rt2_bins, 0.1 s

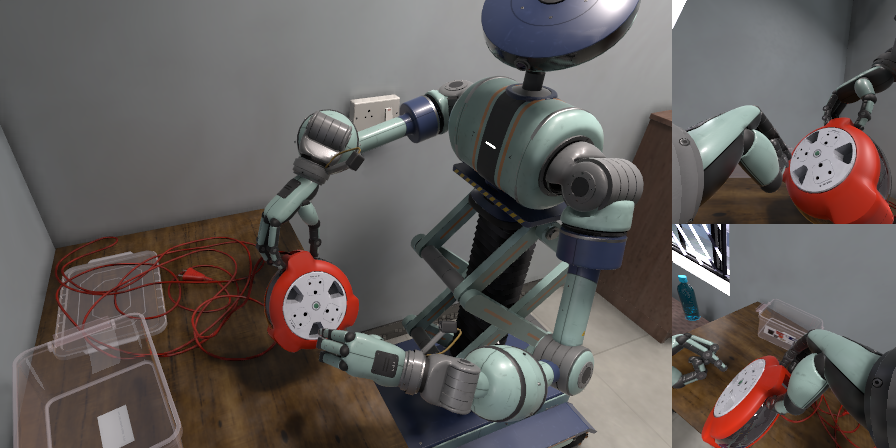R 598 118 218, -5 23 -97, 98 18 -1, 49, tips 17 14 124, 21 77 125, 3 78 125, -12 73 122. L 587 237 139, 45 -83 -33, -75 -15 -65, 0, tips 21 -44 80, 17 -48 124, 6 -43 74, -10 -40 66. Camera 755 716 708, -30 -77 -57, -93 36 1

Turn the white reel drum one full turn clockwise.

0 128 128 128 128 128 128 164 128 128 128 128 128 128 128 128 128 128 128 128 128 125 125 125 129 126 255 128 128 128 128 128 128 128 128 128 128 128 128
